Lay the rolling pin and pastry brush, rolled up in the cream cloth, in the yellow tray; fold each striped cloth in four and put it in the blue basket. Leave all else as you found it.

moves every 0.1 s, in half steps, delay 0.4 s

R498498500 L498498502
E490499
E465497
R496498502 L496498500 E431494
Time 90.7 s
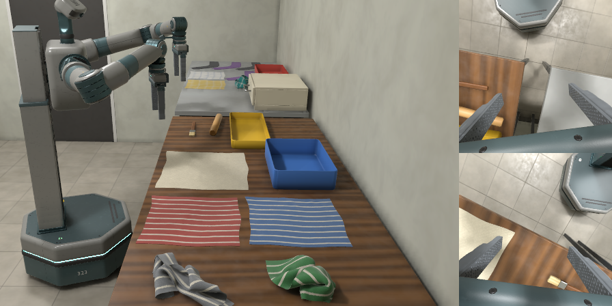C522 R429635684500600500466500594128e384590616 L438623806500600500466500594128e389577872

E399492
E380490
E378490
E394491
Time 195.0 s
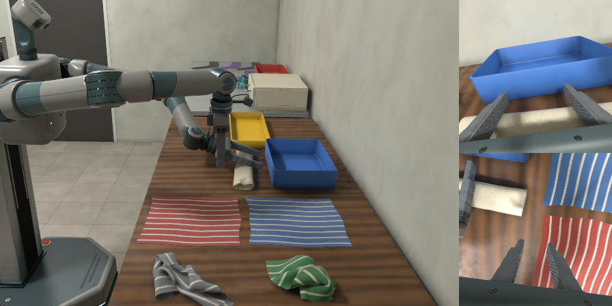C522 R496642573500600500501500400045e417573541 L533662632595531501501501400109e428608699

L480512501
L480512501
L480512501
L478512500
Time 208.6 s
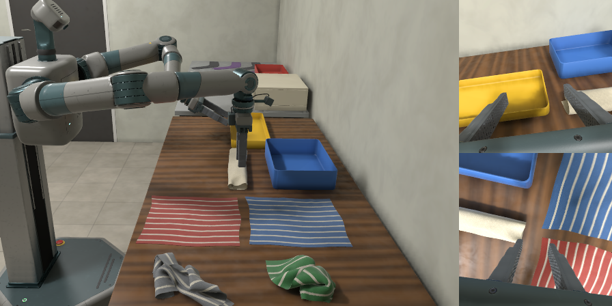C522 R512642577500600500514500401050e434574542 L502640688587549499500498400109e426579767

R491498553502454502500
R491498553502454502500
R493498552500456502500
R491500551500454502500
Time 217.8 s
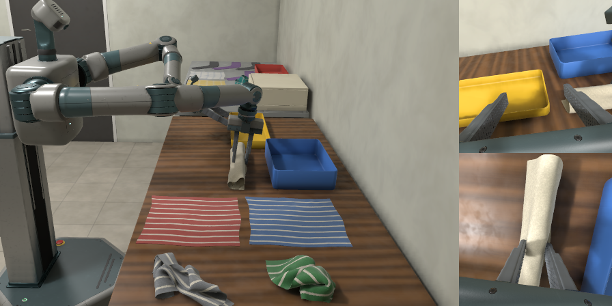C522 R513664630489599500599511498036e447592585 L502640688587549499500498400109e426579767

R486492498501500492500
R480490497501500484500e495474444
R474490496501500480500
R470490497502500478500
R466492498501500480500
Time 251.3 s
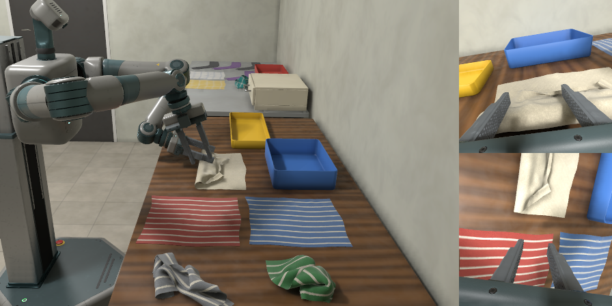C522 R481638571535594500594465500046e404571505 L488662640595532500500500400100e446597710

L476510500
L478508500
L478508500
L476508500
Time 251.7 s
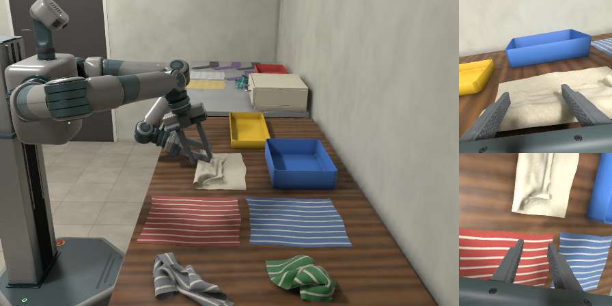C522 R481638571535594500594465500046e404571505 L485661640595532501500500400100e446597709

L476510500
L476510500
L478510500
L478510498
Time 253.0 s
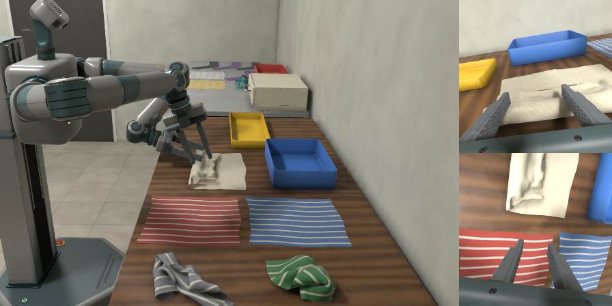C522 R481638571535594500594465500046e404571505 L478660640595531501501500400100e446599707

L541504462e497454457
L543512461e497474457
L534520469e498498465
L521526481
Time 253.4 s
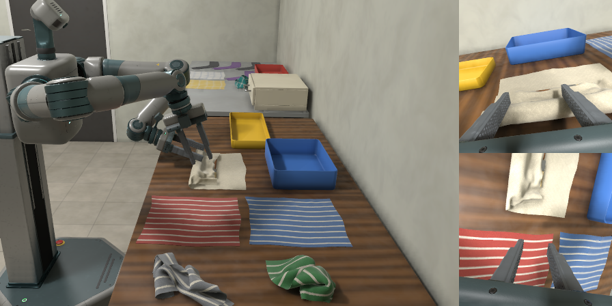C522 R481639571535594500594465500046e403571505 L479660638594535500500500400100e446593705

L507520493
hold
L496508499
L498508500498500500497
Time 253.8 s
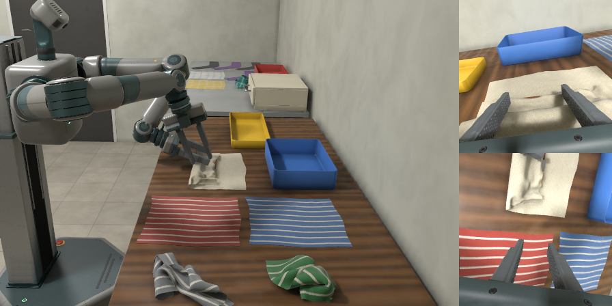C522 R481638571535594500594465500046e403571505 L486662632593536500500499400100e445591699

L498506502498500500509
L496506501
hold
hold
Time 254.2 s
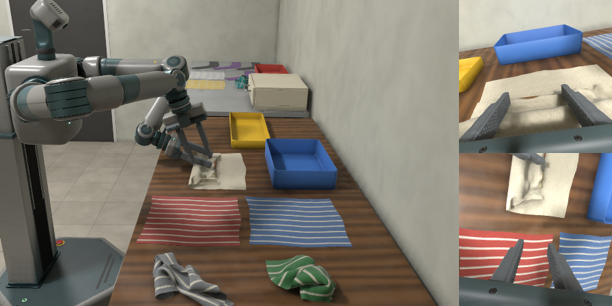C522 R481638571535594500594465500046e404571505 L487663632593536500500500400099e445591698

hold
hold
L496508501
hold
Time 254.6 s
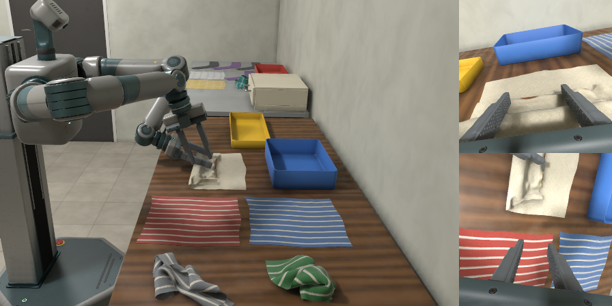C522 R481638571535594500594465500046e404571505 L487663632593536500500500400099e445591698

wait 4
L496510501
L494508501
L488508502
L482506501
L478506500
L478508500
L475508502
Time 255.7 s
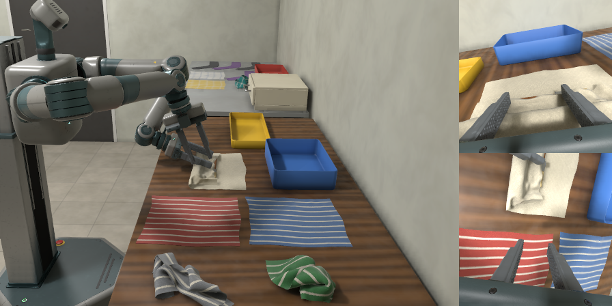C522 R481638571535594500594465500046e404571505 L487663632593536500500500400099e445591698

L475508502
L476508500
L478508500
L478508500
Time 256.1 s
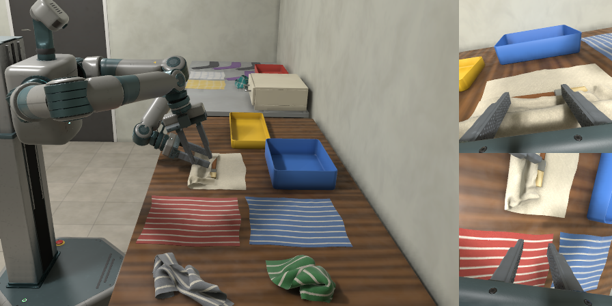C522 R481638571535594500594465500046e404571505 L484663632593536500500500400099e445591698

L476508500
L476508500
L476510500
L478508500
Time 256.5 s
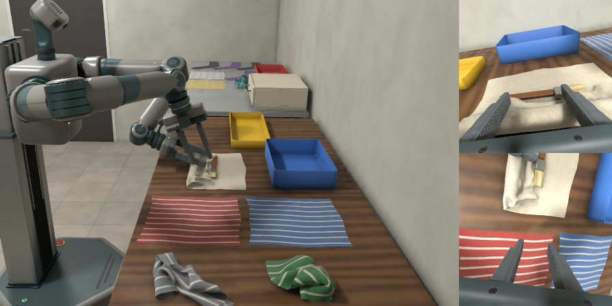C522 R481638571535594500594465500046e404571505 L481662632594535500500500400099e445592697

L476508500
L476508500
L476510500
L476508500
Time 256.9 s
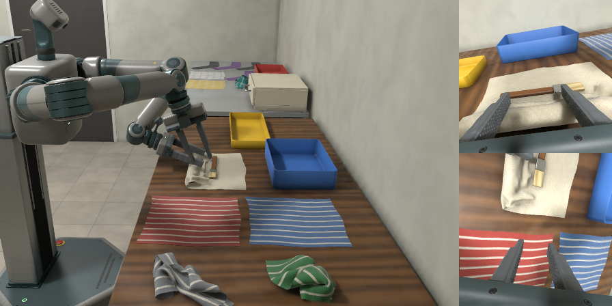C522 R481638571535594500594465500046e404571505 L478662632594535500500500400099e445592696

L476508500
L476508500
L478508500
L478508500
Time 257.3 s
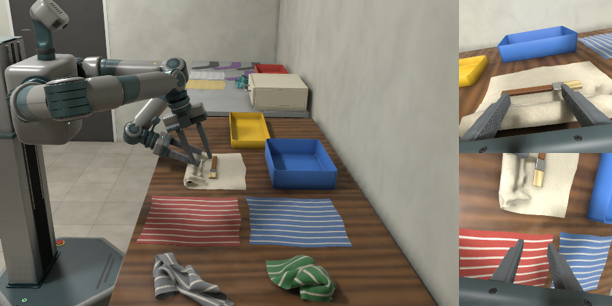C522 R481638571535594500594465500046e404571505 L476661632594535500500500400099e445593695

L476508500
L476508500
L478510500
hold
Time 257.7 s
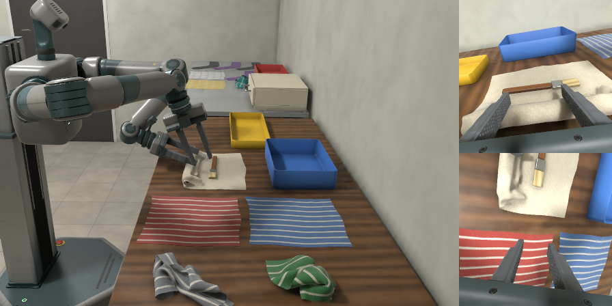C522 R481638571535594500594465500046e404571505 L473661632594535500500500400100e445593694

hold
hold
hold
L494510501
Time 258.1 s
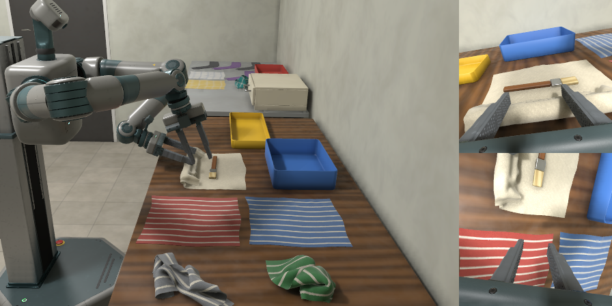C522 R481638571535594500594465500046e404571505 L470660632594534500500500400100e445594693

L498500502500500500500
L498500502500500502500e500494500
L496502501497500504500e499486496
L494498501497502506500e498472498
L494492501e495466491
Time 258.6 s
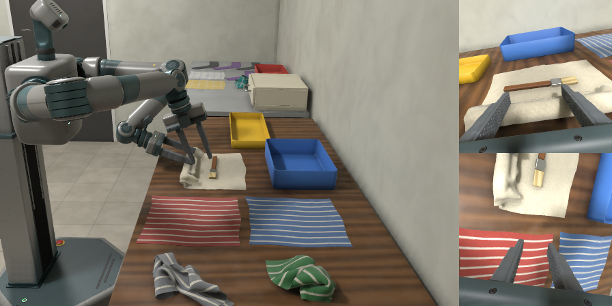C522 R481638571535594500594465500046e404571505 L470660632594534500500500400099e445594693

L494490501e497466493
L496488501e496468489
Le496478489
hold
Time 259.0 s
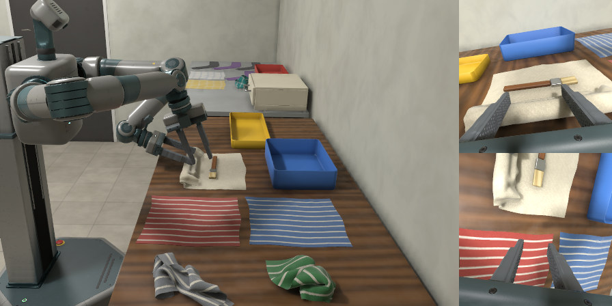C522 R481638571535594500594465500046e404571505 L470660632593536500500500400099e445590692

hold
L500498502
hold
hold
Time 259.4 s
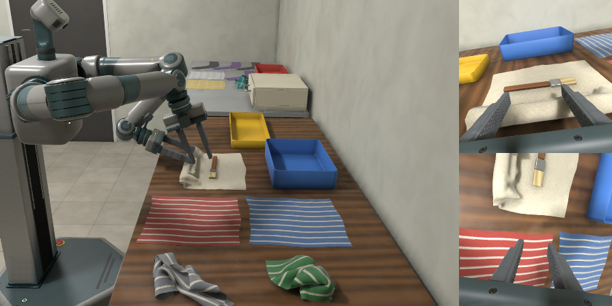C522 R481638571535594500594465500046e404571505 L469659631593536499499499400099e444586690

R500500512499500504494e514506514 L501482508e494476501
R500502524499500508500 L503466519500498498500e491448505
R503504543498500514500 L508446536e488430522
R504504558499500516500 L514436551e489428543
R507508568499500516500 L517442568502498500500e492436570
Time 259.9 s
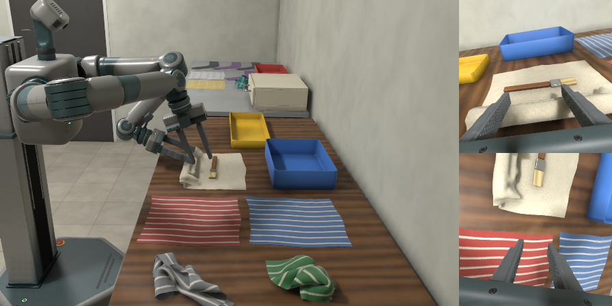C522 R481638571534594500594466500040e404571506 L469659632593536499499499400099e444585690

R506510572500500514500 L519456578502498502500e494448584
R506510572500500512500 L520470587501498504500e492458594
R506508570500500512500 L521478591499500506500e489464604
R505508568500500510500 L521482593499500506500e487476615
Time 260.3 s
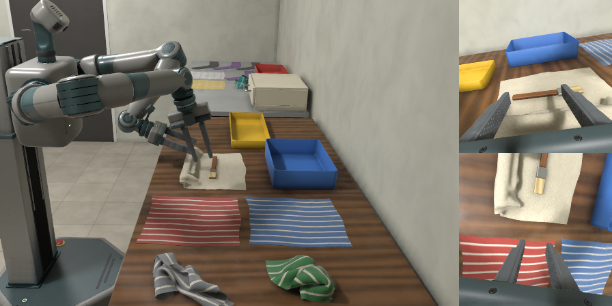C522 R482639579526597500597474500040e411570513 L472650638593536500500500400099e442573696

R505508568500500510500 L521484593499500506500e485486625
R504508570498500510500 L521484593501500506500e479488624
R504508570500500510500 L521484593501500506500e471480621
R506508570500500510500 L523484593499500506500e463476613
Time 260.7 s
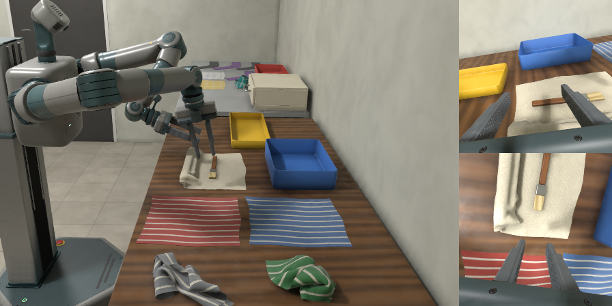C522 R484641590519598500598481500040e420568523 L476645653592538501501500400099e441567713

R504510570500498510500 L521484593499500506500e457476610
R506510570500498510500 L521484593499500506500e454486618
R504510570500500510500 L521484593501500506500e452514630
R506514572500500510500 L521486591501500506500e447528635
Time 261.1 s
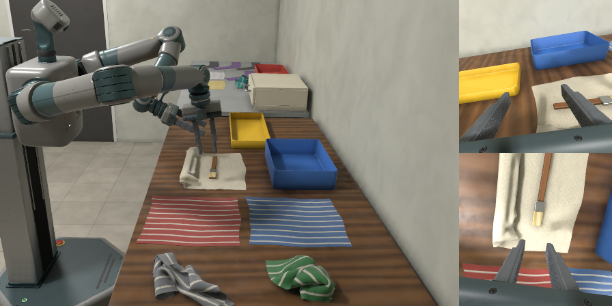C522 R485643601513599500599487500040e427568533 L480643668591542501500500400099e437564733

R505522578500500510500 L522488587499500506500e444540628
R503534580498500510500 L520490574e449544609
R503542578499500508500 L518492560e458536582
R501542567501500506500 L513496543e471524554
